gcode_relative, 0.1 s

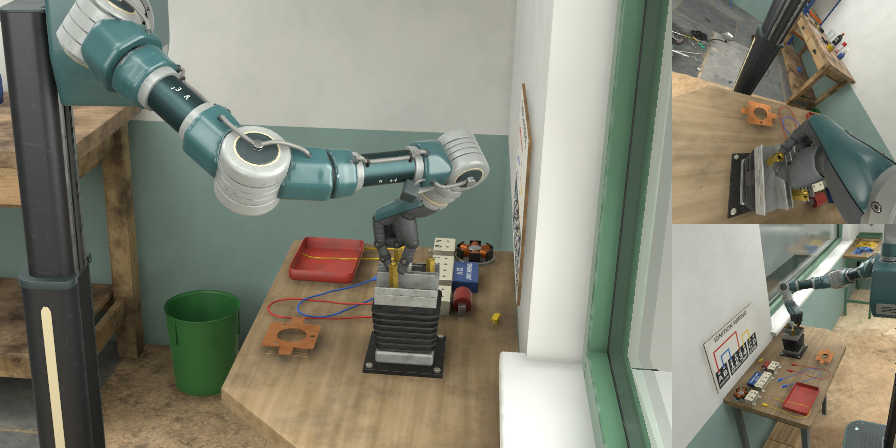R 515 -168 183, 0 1 -100, -79 61 1, 1, tips 15 34 124, 16 57 125, 6 44 67, -10 40 59, -21 40 53. Base. Camera 474 -1678 829, -3 93 -36, 100 4 0

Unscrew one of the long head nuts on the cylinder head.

G91 G1 X-0.2 Y-0.4 Z1.2 A0.2 B0.0 C0.1 S0.0
M100 (middle) 0.1 0.1 -1.8
M100 (ring) 0.4 0.8 -1.2
M100 (little) -0.4 0.8 -0.9
